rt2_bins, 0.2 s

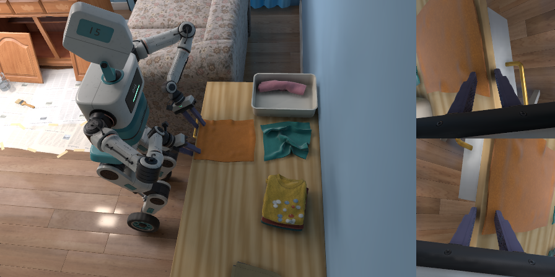R 385 -85 8, 53 23 -82, 84 1 55, 38. L 383 90 8, 53 -23 -82, -84 0 -54, 38. Base. Camera 768 -1082 1493, -18 58 -79, 98 14 -11

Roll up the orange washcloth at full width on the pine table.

0 128 127 125 128 128 128 179 129 128 126 128 128 128 180 128 128 128
